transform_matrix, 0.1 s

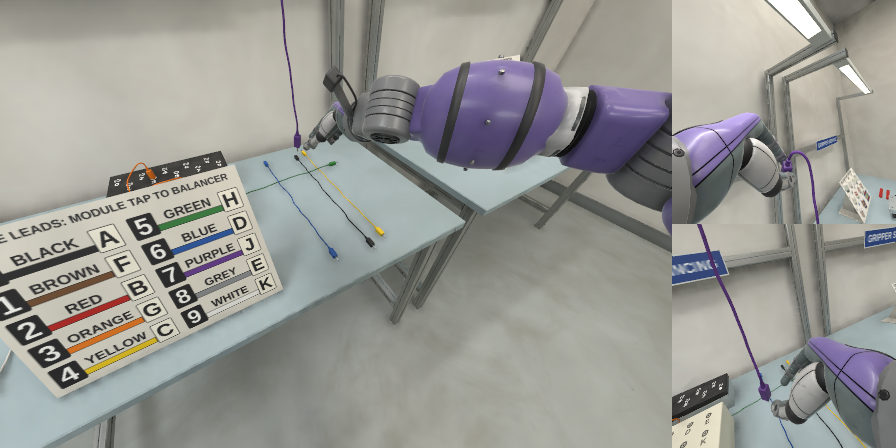R 622 53 281, 21 71 -67, 97 -21 9, 12, tips 15 28 124, 15 68 125, 7 44 74, -10 40 66. L 657 112 730, 49 -64 -59, -77 0 -64, 2, tips 15 -33 124, 16 -56 125, 7 -45 62, -10 -43 55. Base. Head 0 46. Camera 148 0 510, 70 0 -72, 0 -100 0
right matrix: 0.072 0.974 0.215 0.622 0.668 -0.207 0.715 0.053 0.741 0.092 -0.666 0.281; gripper: 0.012; thumb: 0.015 0.028 0.124; index: 0.015 0.068 0.125; middle: 0.007 0.044 0.074; ring: -0.010 0.040 0.066
left matrix: -0.414 -0.769 0.488 0.657 -0.765 0.003 -0.645 0.112 0.494 -0.640 -0.589 0.730; gripper: 0.002; thumb: 0.015 -0.033 0.124; index: 0.016 -0.056 0.125; middle: 0.007 -0.045 0.062; ring: -0.010 -0.043 0.055
base: 0.000 0.000 0.000
head: 0.001 0.799

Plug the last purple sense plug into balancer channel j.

right matrix: 0.080 0.976 0.202 0.625 0.669 -0.203 0.715 0.071 0.739 0.078 -0.669 0.278; gripper: 0.008; thumb: 0.015 0.032 0.123; index: 0.015 0.064 0.124; middle: 0.007 0.044 0.073; ring: -0.010 0.040 0.065
left matrix: -0.414 -0.769 0.487 0.657 -0.765 0.003 -0.645 0.112 0.494 -0.639 -0.589 0.730; gripper: 0.000; thumb: 0.016 -0.047 0.120; index: 0.018 -0.043 0.120; middle: 0.006 -0.045 0.062; ring: -0.010 -0.042 0.056
